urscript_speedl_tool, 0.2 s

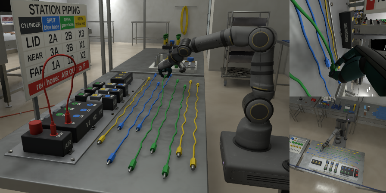R 107 303 1254, 17 78 60, -97 3 23, 2, tips 13 29 104, 14 50 106, 5 37 55. Base. Camera 357, 0 31 95, 100 0 0

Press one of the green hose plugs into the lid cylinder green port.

speedl(in_tool([0.075, 0.097, -0.137, -0.02, 0.64, 0.25]), a=5)
rq_move(255)
set_thumb([0.000, 0.000, 0.000])
set_index([0.000, 0.000, 0.000])
set_middle([0.000, 0.000, 0.000])
set_base([0.000, 0.000, 0.00])
